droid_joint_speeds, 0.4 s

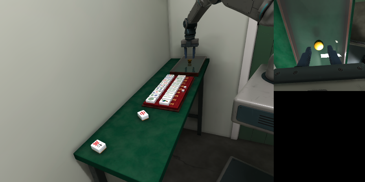R joints 27 63 -13 60 13 58 34, 624 -359 77, 0 0 -100, -96 -29 0, 42. Torso joints 540. Camera 52 693 421, 68 -59 -44, -70 -70 -14

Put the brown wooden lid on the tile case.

[0.01, 0.02, 0.00, -0.03, 0.00, 0.01, 0.00, 0.62, 0.000]
